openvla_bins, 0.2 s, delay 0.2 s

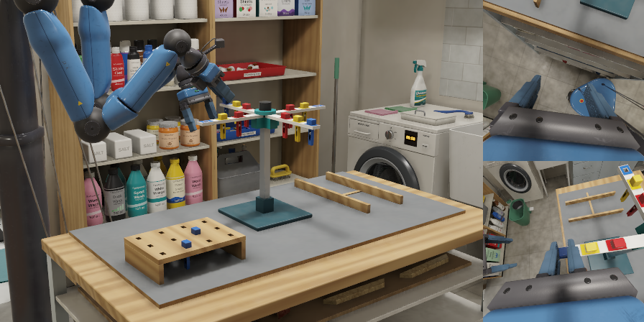R -43 -188 1851, 58 58 57, 57 21 -79, 19. L -123 -119 2077, 33 94 3, -71 27 -65, 84. Base. Camera 612, 0 -97 -26

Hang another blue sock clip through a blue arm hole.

128 129 128 128 128 128 114 128 128 128 128 128 128 229 128 128 128
